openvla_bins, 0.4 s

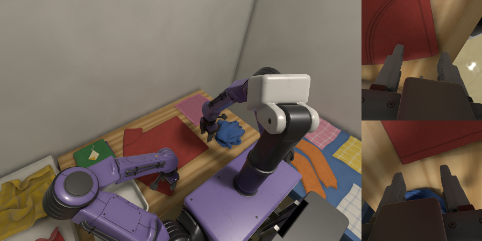R 147 88 995, -1 68 73, -48 -65 59, 52. L -57 293 818, -1 68 73, 71 52 -47, 51. Base. Camera 865, 1 -68 -73

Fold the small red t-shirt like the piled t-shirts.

124 150 136 128 114 113 119 128 142 135 128 141 142 125 128 128 128
